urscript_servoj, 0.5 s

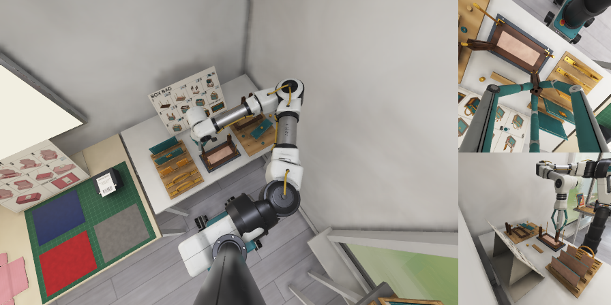R joints 93 46 -108 128 80 -73 -8, 463 -111 173, 3 6 -100, -3 100 6, 16, tips 0 -10 198, 14 9 200, -15 8 200. Torso joints 461. Base. Camera 28 -36 1154, 31 -18 -93, -50 -87 0
servoj([1.6281, 0.7989, -1.8813, 2.2383, 1.4020, -1.2705, -0.1431])
rq_move(232)
set_thumb([0.000, -0.010, 0.198])
set_index([0.014, 0.009, 0.200])
set_middle([-0.015, 0.008, 0.200])
set_torso([0.461])
set_base([0.000, 0.000, 0.0000])

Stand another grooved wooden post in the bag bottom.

servoj([1.5359, 0.7824, -1.9243, 2.1983, 1.2862, -1.2167, -0.1327])
rq_move(253)
set_thumb([0.000, -0.006, 0.197])
set_index([0.004, 0.005, 0.196])
set_middle([-0.005, 0.005, 0.198])
set_base([0.000, 0.000, -0.0001])
